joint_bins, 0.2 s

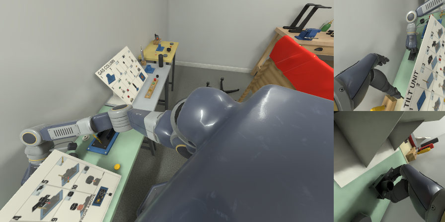R joints -7 68 -68 38 98 -71 -100, 533 139 54, 22 17 -96, -62 79 0, 28, tips 15 21 124, 24 65 125, 6 63 125, -10 40 59, -21 40 54. L joints 83 79 -44 110 92 -99 3, 387 346 324, 0 0 -100, -94 35 0, 96, tips 15 12 123, 21 -106 124, 4 -106 125, -13 -107 122, -28 -104 102. Torso joints 568. Base. Head -57 50. Camera 75 -63 625, 34 -54 -77, -84 -54 0

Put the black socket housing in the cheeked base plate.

134 131 129 139 126 123 136 35 127 123 130 129 131 129 128 130 129 128 128 128 128 128 127 128 128 128 128 128 128 128 255 128 128 128 128 128 128 128 128 128 128 128 128 128 128 128 128 128 128 128 128 128
